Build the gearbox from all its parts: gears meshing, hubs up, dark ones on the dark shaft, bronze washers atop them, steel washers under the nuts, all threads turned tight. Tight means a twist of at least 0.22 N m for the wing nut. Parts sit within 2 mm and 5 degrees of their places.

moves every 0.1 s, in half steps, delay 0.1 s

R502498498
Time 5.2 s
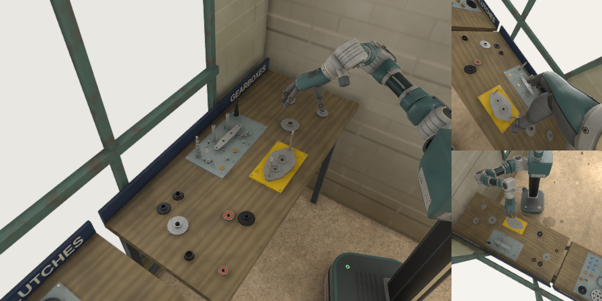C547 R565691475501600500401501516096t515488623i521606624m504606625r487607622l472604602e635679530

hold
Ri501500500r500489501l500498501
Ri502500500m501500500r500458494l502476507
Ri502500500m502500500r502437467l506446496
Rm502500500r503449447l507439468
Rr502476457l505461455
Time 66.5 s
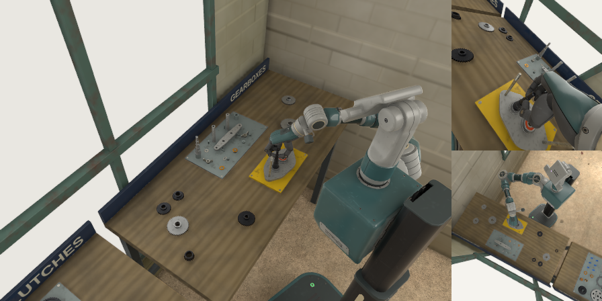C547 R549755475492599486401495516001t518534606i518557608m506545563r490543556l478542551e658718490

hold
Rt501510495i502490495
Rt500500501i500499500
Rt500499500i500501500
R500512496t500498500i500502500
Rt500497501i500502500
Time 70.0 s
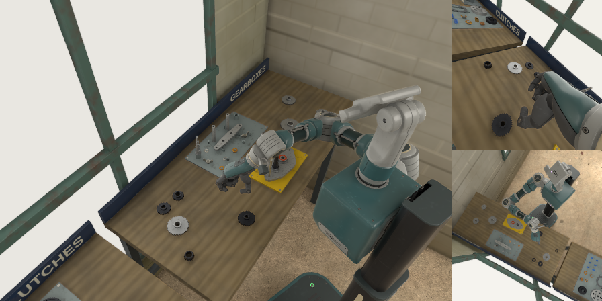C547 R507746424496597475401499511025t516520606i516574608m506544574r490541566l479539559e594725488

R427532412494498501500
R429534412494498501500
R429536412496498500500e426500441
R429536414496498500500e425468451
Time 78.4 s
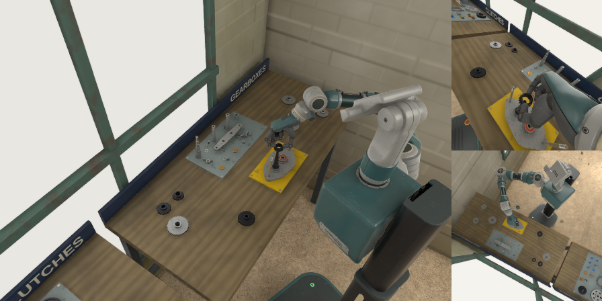C547 R550741474496594465401500511013t518527607i517565608m506545563r490543556l478542551e658707493

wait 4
R500510498
R500522498
R500540498
R500550498
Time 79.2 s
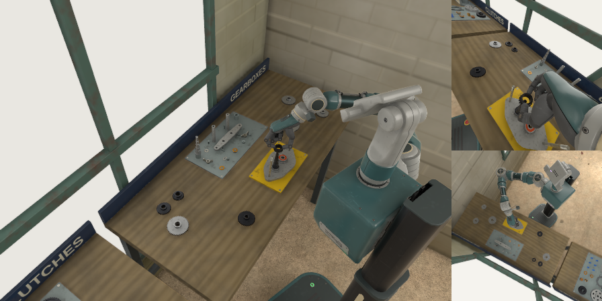C547 R550743474496594465401500511013t518527607i517565608m506545563r490543556l478542551e658708493

R500558498
R500560498
R500558496e501514496
R500552496
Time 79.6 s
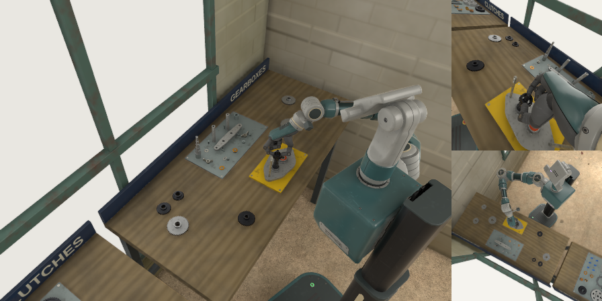C547 R550754474496594465401500511013t518527607i517565608m506545563r490543556l478542551e658712492

R500540498
R500532498
R500524498
R500520496
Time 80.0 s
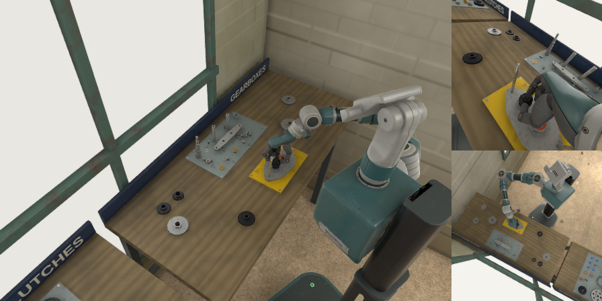C547 R550763474496594465401500511013t518527607i517565608m506545563r490543556l478542551e658714491

R500512496
hold
R500500498
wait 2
Rt500504498i501495498
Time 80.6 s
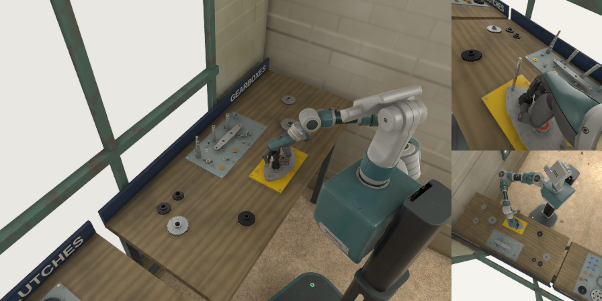C547 R550765474496594465401500512013t518527607i517565608m506545563r490543556l478542551e658715491

Rt501500500i500499500
Rt500499500i500501500
Rt500498500i500502500
Rt499497500i500502500
Rt499497500i500503500
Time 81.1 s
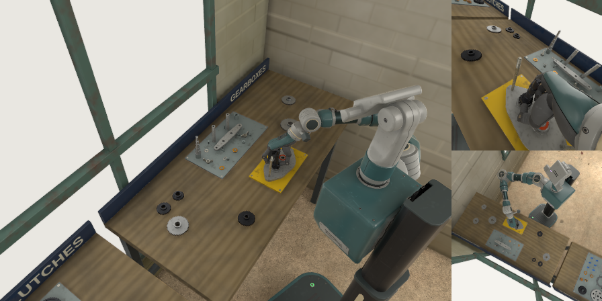C547 R550766474496594465401500512016t518525607i517567609m506545563r490543556l478542551e658715491

Rt499495500i499506500m500499504r500498504l500499503
Rt499497500i499505499m500498507
Ri499503499m500498508r500498507l501498506
Rm500500506r500500504l500499504
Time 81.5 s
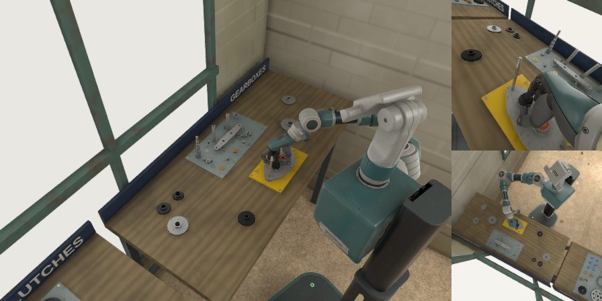C547 R550766474496594465401500512022t517521607i517573608m506543568r490541559l478541553e658715491

R500490496m500501505r500500504l500500503
R500476496r500500502l500500502
R500448498r500500502
R500420498r500500502
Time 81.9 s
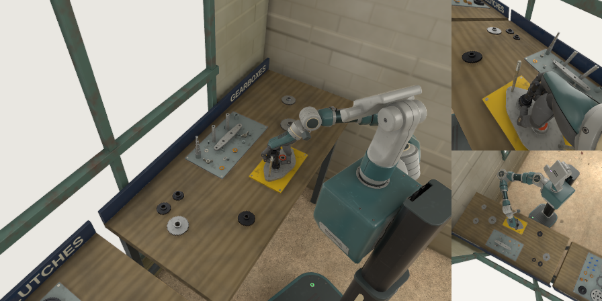C547 R550764474496594465401500512023t517521607i516573608m506543574r490541564l478540557e658715491

R496406499l501500501
R490414499502502500500r500499501
R466432504
R435452510504502500500l500500501e433488525
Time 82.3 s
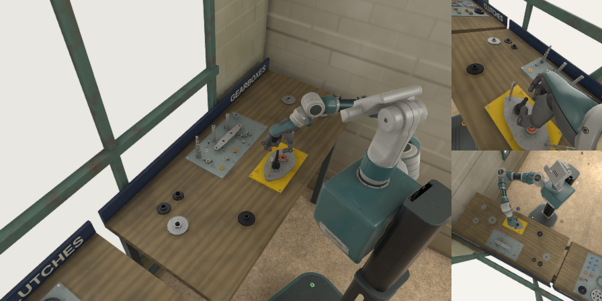C547 R549746475495594466401500512023t517521607i516573608m506544574r490541566l479539559e657709492

R405470518506500499500e405490530
R392480522508502501500
R388486522508502501500
R388486522508502501500
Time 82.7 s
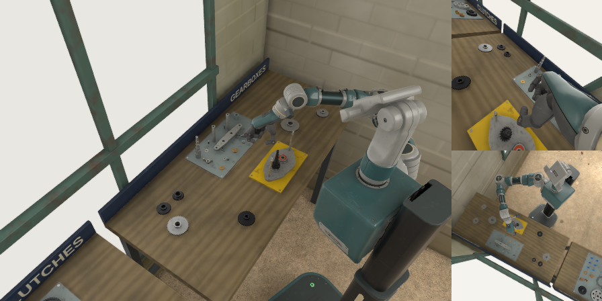C547 R530740479495595470401499513023t517521607i516573608m506544574r490540566l479539560e640707498

R388490522508502501500
R388494522508502503500
R386496522508502503500
R386498522508504503500
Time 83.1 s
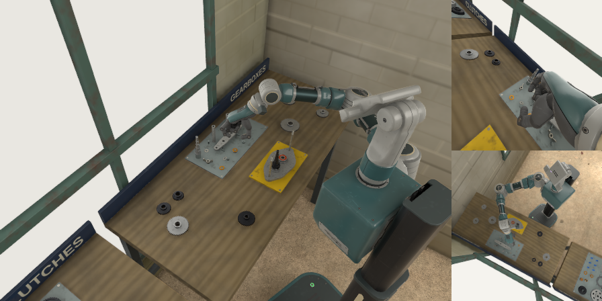C547 R508738484495597475401498514023t517521607i516573608m506544574r490540566l479539560e618707499

R386500524510504503500
R388506524510502503500e393484469
R394508523508502503500
R404514520508502503500
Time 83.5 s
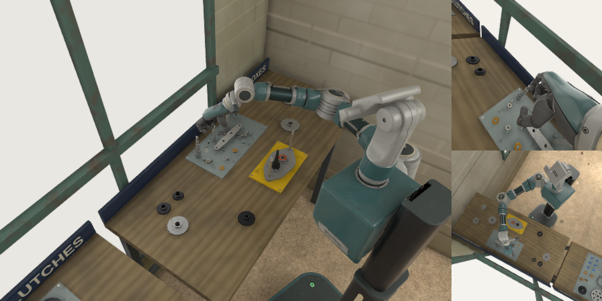C547 R485739490494598480401497515023t517521607i516573608m506544574r490540566l479539560e596705494

R429520513
R461524507504502501500
R486520504
hold
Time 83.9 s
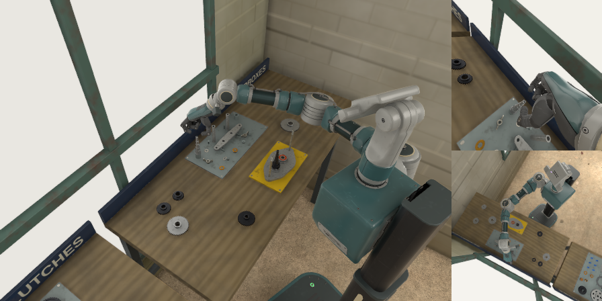C547 R472743492493598483401496516023t517521607i516573608m506544574r490540566l479539560e582704487

hold
hold
hold
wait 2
R500514498t500503500i500498500
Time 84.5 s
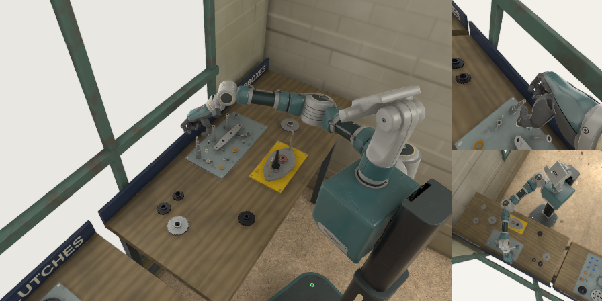C547 R472744493492598483401495516023t517521607i516573608m506544574r490540566l479539560e582705487

R500530498t500507498i501494498m500500499r500500499l500500499
R500546496t500502500i500498500m500500501r500500501l500499500
R500548496t500503499i500496499m499500500r500501500
R501542496t501510497i502489496m500500498r500500498l501500498
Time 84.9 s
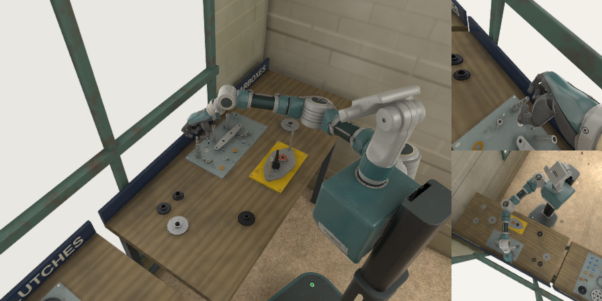C547 R472750493492598483401495516017t517525606i517569607m506544574r490540566l478539559e582708487

R502530498t501500500i500499500m501500500r500499500l501500500
R502514498t501504499i501495499m500500499r500500499l500501499
Rt500495502i499506503m500500502r500500501l500500501
Rl500500501
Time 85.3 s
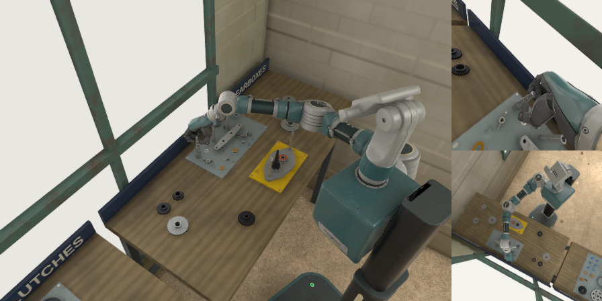C547 R472755493492598483401495516009t518529605i518564606m506543573r490540565l479539559e582711486

R500498496r500500501
hold
Rt500505500i500495500
hold
Ri500495500
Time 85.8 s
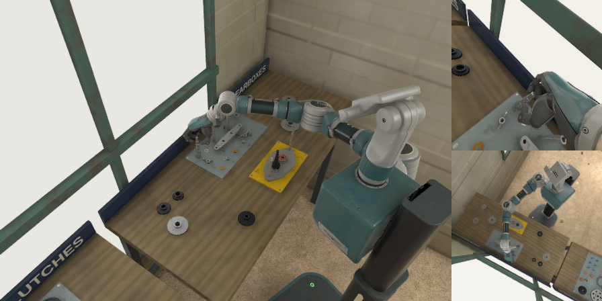C547 R472755493492598483401495516014t517527607i517568608m506543575r490540566l479539560e582711486

Ri500495500
Ri501495500
Rt500501500i501495500
Rt500503500i501495500
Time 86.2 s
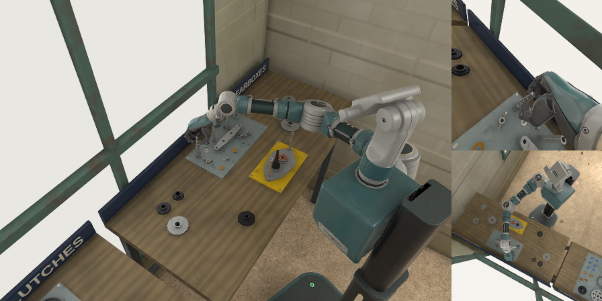C547 R472755493492598483401495516006t517531607i518561608m506543574r490540566l479539560e582711486

Rt500504500i500495500
Rt500504500i500499500
Rt500500499i500498498m500500499
Rt501502498i501496497m500500497r500500498l500500498
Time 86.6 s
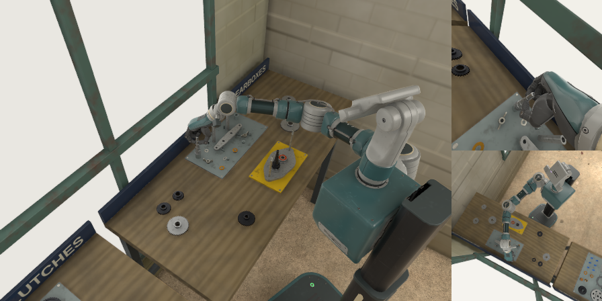C547 R472755493492598483401495516002t517533607i518557609m506543574r490540566l479539560e582711486

Rt501504497i501493496r500500497l501500497
Rt501505497m500500497
Rt500506497i501493497m500500497r500500497l501501497
Rm500500497r500500497
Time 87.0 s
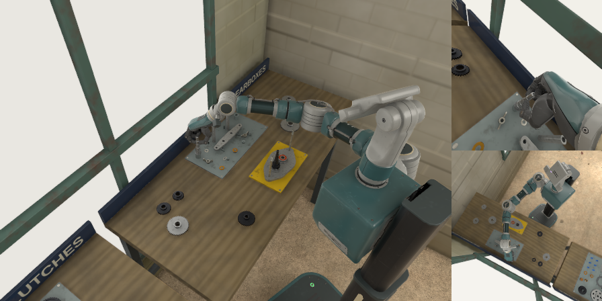C547 R472755493492598483401495516002t518534606i519557608m506544571r490540563l479539557e582711486

Rm500500497l500500498
Rt500504498i501495497m500500497r500500497l500500498
R500496498t500502499i501497498m500500497l500500498
R500484498m500501498r500501498l500501499
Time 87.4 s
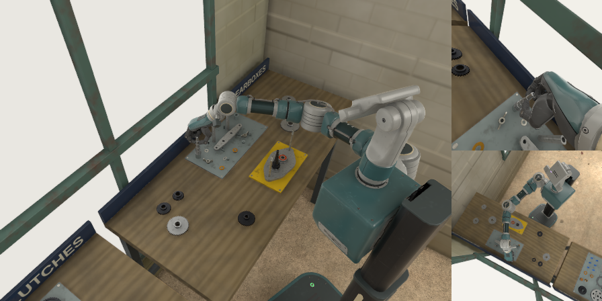C547 R472755493492598483401495516001t517534606i518557608m507544568r490540560l479540554e582711486

R501470496
R511454495i500496498r499502500
R528448495e525476519
R560450495t500503498i501495498e559480535
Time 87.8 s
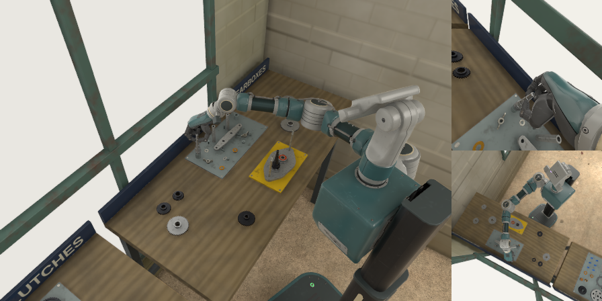C547 R473751492493598483401495516002t517534607i519557608m507545566r490541559l479540553e583709487

R592464493t500504497m500500499r500501499l500501499e590486545
R616478490t500505497i501494497m500500498r500501498l500501498
R620482489
R621486487t500506497i501493496r500501498
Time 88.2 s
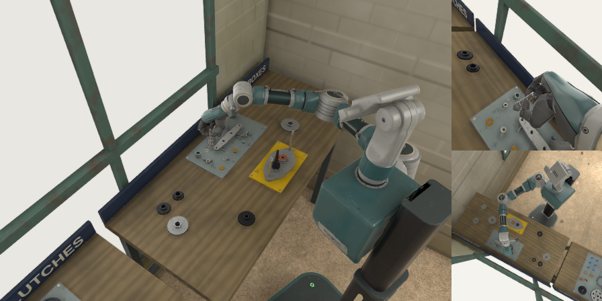C547 R489743492492598484402495516002t517534606i519557608m507545565r490542558l478541552e599706495

R622490489m500500499
R622494489
R620494489
R621498487e620494495
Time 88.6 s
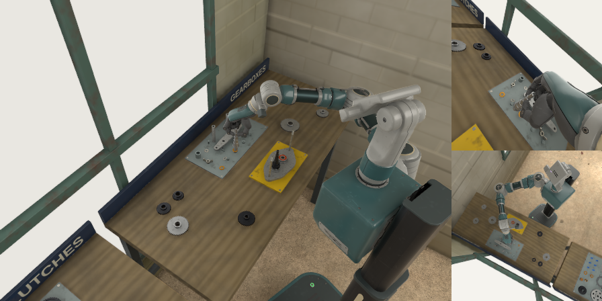C547 R513741490492598484402495517002t517534606i518557608m507545563r490543556l478542551e623707499

R622500489e621490487
R622502489e620492477
R618504489e621488469
R610510490
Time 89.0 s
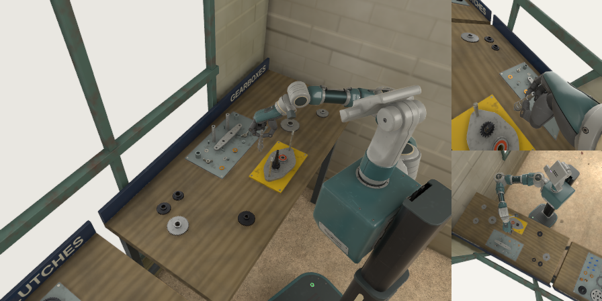C547 R537741488492598484402495517002t517534606i518557608m507545563r490543556l478542551e647706497

R596514492
R564518492
R533520494
R509514495
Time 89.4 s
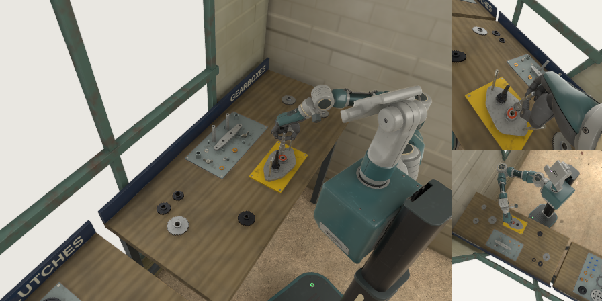C547 R557744487492598483402495517002t517534606i518557608m507545563r490543556l478542551e666703489

R502506498
hold
hold
hold
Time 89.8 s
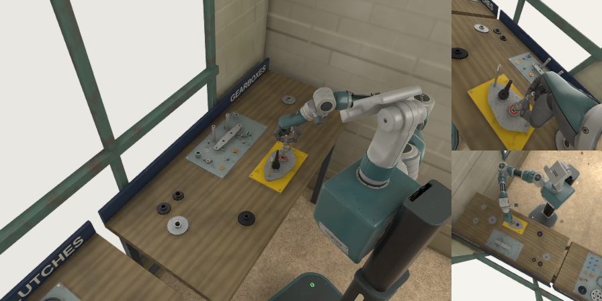C547 R558746486492598483401495516002t517534606i518557608m507545563r490543556l478542551e668704488

hold
hold
R500506498502500504500
R500514498505500505500
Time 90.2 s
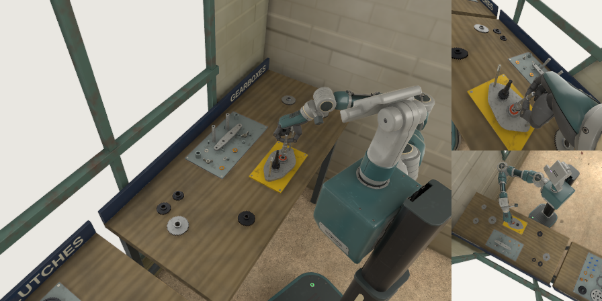C547 R558746486492598483401495516002t517534606i518557608m507545563r490543556l478542551e668704488

R500516496
R500514496
R498512498
R500510498
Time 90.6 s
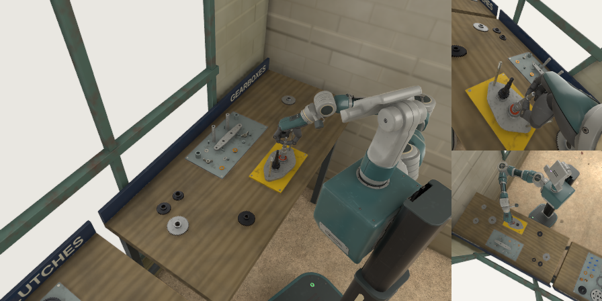C547 R558749486490598485402493516002t517534606i518557608m507545563r490543556l478542551e669705488

hold
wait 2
Rt501507497i502491495
R500502498t502513493i503486491m500500501r500499501
R500510498t502518489i504482487r500499500
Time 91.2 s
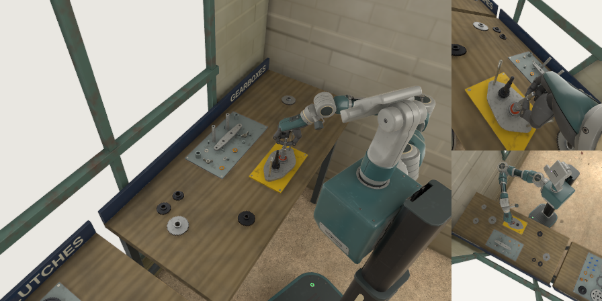C547 R558750487490598485402492516002t517534606i519557608m507545563r490543556l478542551e669705488

R500518496
R498524496t502519489i504481487m500500499r500501499
R500528496500500500500
R500528496
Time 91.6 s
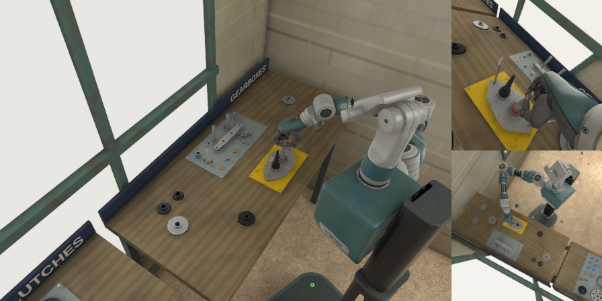C547 R558752486490598485402492516001t517534606i519557608m507545564r490543556l478542551e668706488

R500526496
R500518496
hold
hold
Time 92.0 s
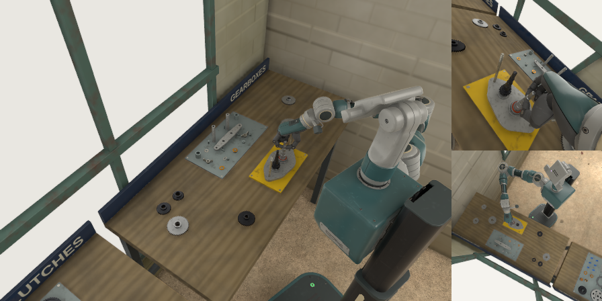C547 R558755487489598485402492516001t517534606i519557608m507544563r490543556l478542551e669707487

R500514496t502514493i503485491
Rt501505498i501494497
Rt500499500i500501500
Rt500498500
Rt500497501i500502500
Rt500496502i500503501
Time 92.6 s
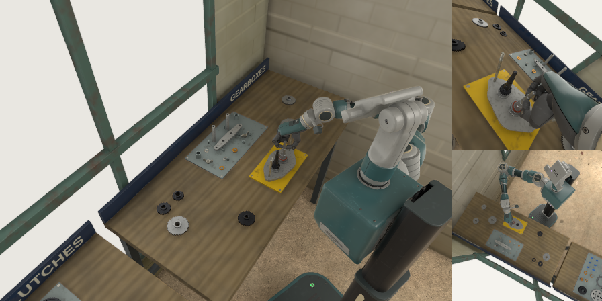C547 R558756487489598485402492516002t517534604i519558607m507544563r490543556l478542551e669707487

Rt500493502i499508501m500500502r500499501l500499501
Rt500490504i499508500m500499506r500500503l500499504
Ri499505500r500498506l500499503
Rt500499501m500500506r500499503l501498504
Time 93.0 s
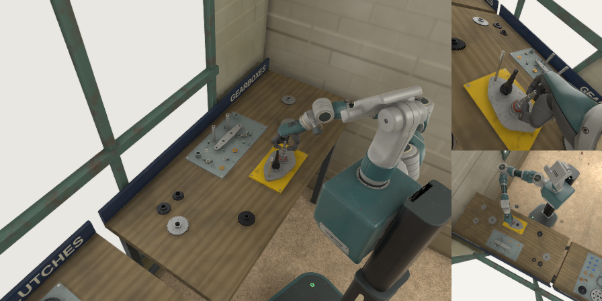C547 R558757487490598485402492516012t517527606i518564608m507544565r490543557l478541553e668707487

Rt500503500m500500506r500497504l501498503
R500498496r500499505l501499503
hold
Rr500500502l500500502
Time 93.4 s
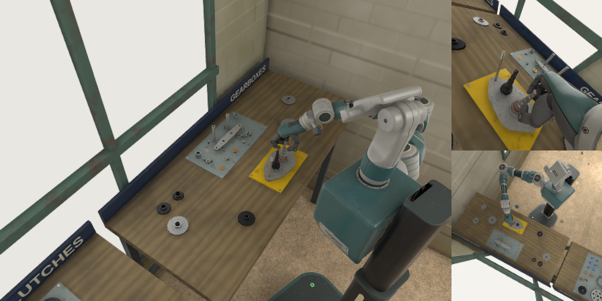C547 R558757486490598485402492516013t517527607i517566608m507543573r490540563l479539557e668707487

Rr500500501
hold
R500490496t499494500i499506500m500500501
R500474496t499491500i499508499
R500448498t499493500
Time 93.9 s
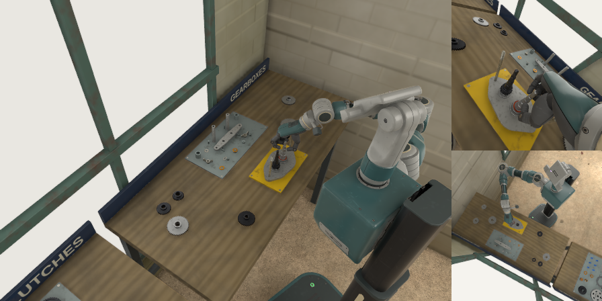C547 R558757486490598485402492516014t517527607i517567608m507543574r490540566l478539559e668707487

R500422502i500503500
R504414518498498498500
R512426545496494497500
R519458574494492497500
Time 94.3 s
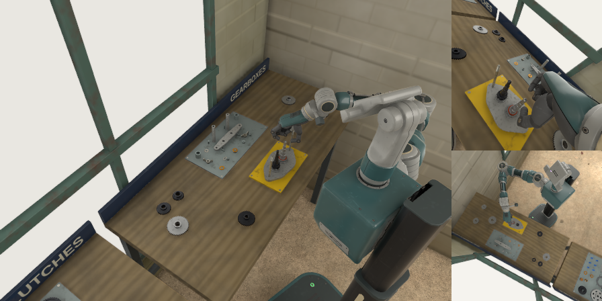C547 R558743488490598485402492516024t516520607i517574608m507543574r490540566l478539559e669704488

R524488598494492497500e498494502
R527516607496492497500e489504505
R528532609496490497500e483508508
R529546603496490497500
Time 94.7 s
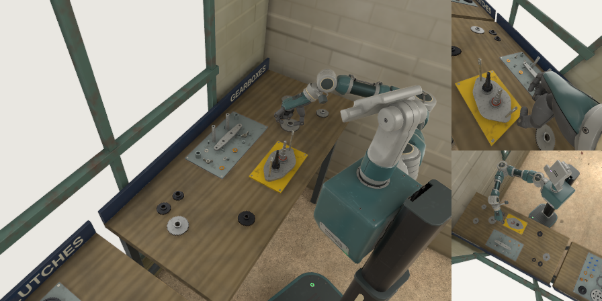C547 R563739506493598480401495511024t516520607i517574608m507543574r490540566l478539559e667702489

R529554601496490497500
R526562598496490497500
R524568594496492497500
R522574582496492497500
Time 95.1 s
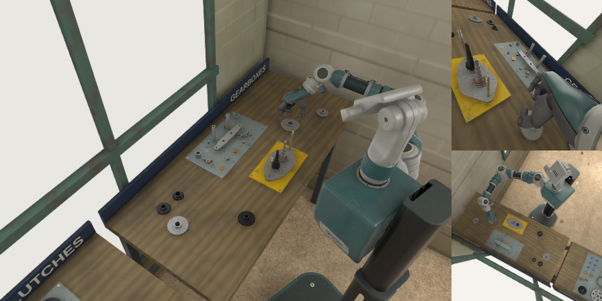C547 R568750527497597476400497504024t516520607i517574608m507543574r490540566l478539559e660706492

R518576566498492496500
R511568543498494496500
R504550520
R502528504
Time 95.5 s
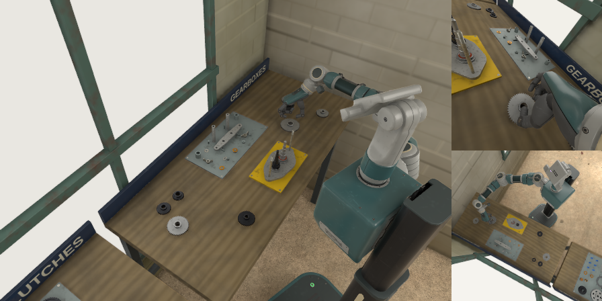C547 R572765541500596472400500499024t516520607i517574608m507543574r490540566l478539559e648712495

hold
R500500498
hold
hold
